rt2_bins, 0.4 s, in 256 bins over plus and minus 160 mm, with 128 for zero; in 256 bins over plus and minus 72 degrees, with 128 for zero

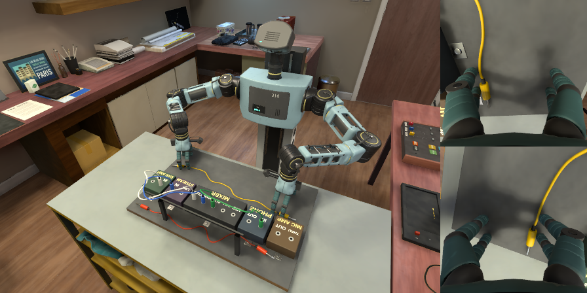R 456 -268 34, 0 0 -100, 89 46 0, 80, tips 19 -48 131, 19 48 131, -19 48 131, -19 -48 131. L 494 214 34, 0 0 -100, -100 6 0, 112, tips 19 66 131, 19 -66 131, -19 -66 131, -19 66 131. Base. Camera 1132 319 777, -68 -40 -61, -48 88 -4

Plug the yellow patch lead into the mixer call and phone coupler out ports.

0 136 132 139 128 128 128 73 128 128 128 128 128 128 128 128 128 128 128 128 104 129 127 128 128 128 0 128 128 128 128 128 128 128 128 128 128 128 128 128 128 128
